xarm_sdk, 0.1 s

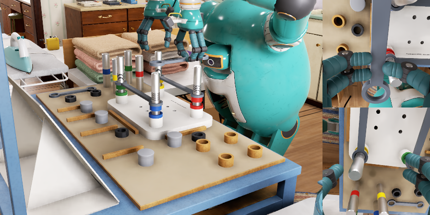R 339 -83 235, 5 3 -100, 98 21 6, 84, tips 0 -55 146, 12 47 147, -12 45 146. L 371 167 236, 0 -1 -100, 0 -100 1, 12, tips 0 16 129, 12 -13 131, -12 -13 131. Base. Camera 1012 1100 516, -47 -81 -35, -86 51 0
right.set_servo_cartesian([339.1, -83.3, 235.0, 176.6, -1.1, 102.0])
right.set_gripper_position(566)
right.move_thumb(0.0, -54.9, 146.0)
right.move_index(11.5, 47.1, 146.6)
right.move_middle(-11.5, 45.1, 145.8)
left.set_servo_cartesian([371.1, 167.3, 236.5, 179.7, 0.2, -0.3])
left.set_gripper_position(80)
left.move_thumb(0.0, 16.2, 129.0)
left.move_index(11.5, -12.8, 130.5)
left.move_middle(-11.5, -12.7, 130.6)
base.move(0.0, 0.0, 0.0)

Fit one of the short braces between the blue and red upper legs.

right.set_servo_cartesian([373.6, -129.2, 241.0, 177.1, -0.1, 115.0])
right.set_gripper_position(442)
right.move_thumb(0.0, -46.9, 145.0)
right.move_index(11.5, 35.1, 134.6)
right.move_middle(-11.5, 32.1, 130.8)
left.set_servo_cartesian([362.1, 154.0, 234.5, 179.6, 0.5, -0.3])
left.set_gripper_position(0)
left.move_thumb(0.0, -5.8, 112.6)
left.move_index(11.5, 7.0, 117.9)
left.move_middle(-11.5, 7.1, 118.1)
